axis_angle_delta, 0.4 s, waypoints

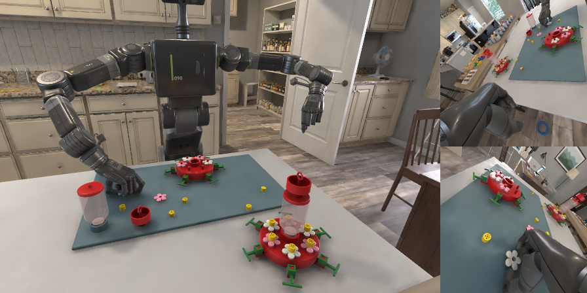R 456 -286 6, 0 0 -100, 26 97 0, 29, tips 16 17 107, 16 77 107, 6 44 74, -10 40 66, -22 39 60. L 412 413 165, 0 -1 -100, -70 71 -1, 16, tips 15 -25 125, 15 -69 125, 6 -43 74, -10 -41 65, -22 -39 60. Base. Camera 1160 -194 462, -87 29 -39, 31 95 2

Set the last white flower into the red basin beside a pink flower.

right position: 0.0 0.0 -0.2; rotation: -0.35 0.73 0.59 0.1; gripper: 2.1; thumb: 0.0 0.5 0.0; index: 0.0 -0.5 0.1; middle: 0.0 0.0 0.0; ring: 0.0 -0.1 0.0; little: 0.0 0.0 0.0
left position: 0.0 0.1 0.0; rotation: -0.63 0.78 -0.01 0.1; gripper: 1.7; thumb: 0.0 0.0 -0.1; index: -0.1 0.0 0.0; middle: 0.0 0.0 0.0; ring: 0.0 0.0 0.0; little: 0.1 0.0 -0.1
base: 0.0 0.0 0.0
